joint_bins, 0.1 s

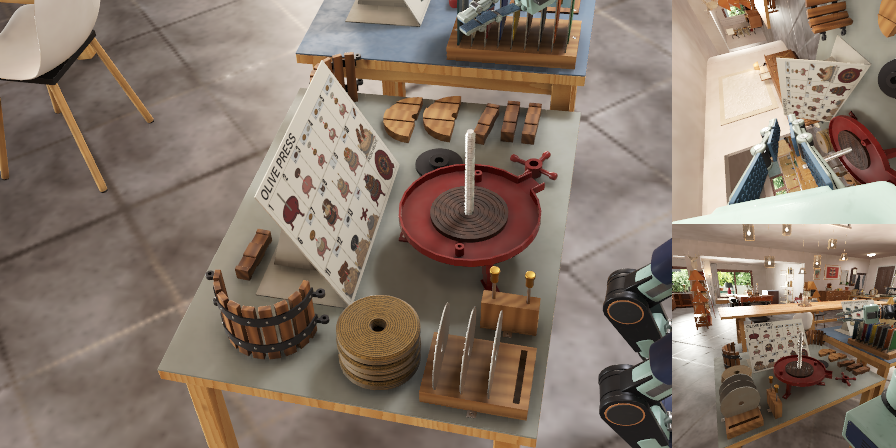R joints 51 43 -6 95 79 91 -48, 530 -252 327, 72 67 -19, -14 -13 -98, 18. Torso joints 317. Base. Camera 308 1280 1274, 25 -68 -69, -96 -26 -9

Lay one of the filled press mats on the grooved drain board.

126 127 128 127 124 128 129 33 128 128 128 128
